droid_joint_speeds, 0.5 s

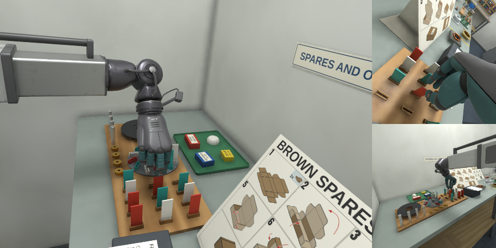R joints 4 86 146 -34 -90 98, 671 -144 960, 2 5 -100, -18 -98 -6, 10, tips 15 35 122, 24 60 122, 6 60 123, -9 31 78, -19 32 71. Torso joints 705. Base. Camera 439 -605 1335, 49 76 -43, 86 -50 9

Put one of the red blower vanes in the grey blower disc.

[0.00, -0.02, 0.001, 0.00, 0.01, 0.01, 0.89, 0.000, 0.000, 0.000, 0.000, 0.000, 0.000, 0.000, 0.000, 0.000, 0.000, 0.000, 0.000, 0.000, 0.000, 0.000, 0.000, 0.000, 0.000, 0.000]
